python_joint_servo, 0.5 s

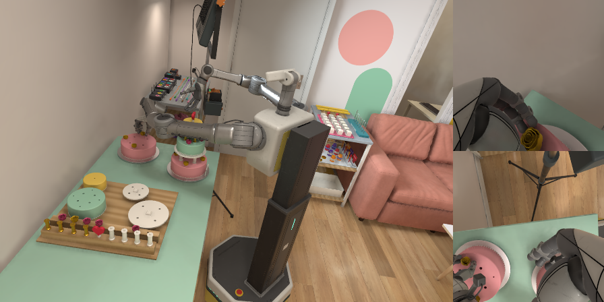R joints 88 36 -67 64 -71 75 -41, 703 72 340, 7 91 -41, -3 -41 -91, 104, tips 9 -10 133, 25 112 135, 6 113 135, -11 113 131. L joints 70 41 -62 53 -131 60 -127, 846 267 105, 4 1 -100, -94 -35 -4, 35, tips 14 -25 134, 26 -76 135, 7 -77 136, -11 -46 65. Torso joints 731. Base. Camera -629 1175 1027, 56 -66 -50, -70 -70 15
right.servo_j([1.534, 0.624, -1.169, 1.117, -1.240, 1.303, -0.723])
right.gripper.move(0.104)
right.move_thumb(0.009, -0.010, 0.133)
right.move_index(0.025, 0.112, 0.135)
right.move_middle(0.006, 0.113, 0.135)
right.move_ring(-0.011, 0.113, 0.131)
left.servo_j([1.217, 0.722, -1.076, 0.924, -2.293, 1.041, -2.218])
left.gripper.move(0.035)
left.move_thumb(0.014, -0.025, 0.134)
left.move_index(0.026, -0.076, 0.135)
left.move_middle(0.007, -0.077, 0.136)
left.move_ring(-0.011, -0.046, 0.065)
torso.move(0.731)
base.move(0.000, 0.000, 0.000)

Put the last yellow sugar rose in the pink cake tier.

right.servo_j([1.534, 0.623, -1.170, 1.117, -1.240, 1.303, -0.722])
left.servo_j([1.211, 0.889, -1.078, 1.137, -2.270, 1.143, -2.122])
left.gripper.move(0.038)
left.move_index(0.026, -0.078, 0.135)
left.move_middle(0.007, -0.078, 0.135)
left.move_ring(-0.011, -0.044, 0.070)
